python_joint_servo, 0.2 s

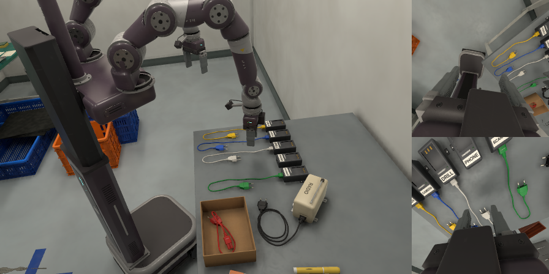R joints 41 54 24 90 -3 13 20, 349 -441 895, -2 0 -100, -85 -52 1, 48. L joints -37 34 20 87 0 40 37, 407 -78 1071, 0 0 -100, 0 -100 0, 94. Torso joints 859. Camera -323 -1041 1605, 48 63 -61, 74 -66 -11
right.servo_j([0.711, 0.943, 0.412, 1.565, -0.046, 0.232, 0.355])
right.gripper.move(0.048)
left.servo_j([-0.654, 0.588, 0.343, 1.520, -0.001, 0.690, 0.654])
left.gripper.move(0.094)
torso.move(0.859)

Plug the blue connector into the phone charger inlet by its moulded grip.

right.servo_j([0.597, 1.012, 0.380, 1.477, -0.011, 0.281, 0.282])
left.servo_j([-0.654, 0.588, 0.343, 1.520, 0.000, 0.691, 0.654])
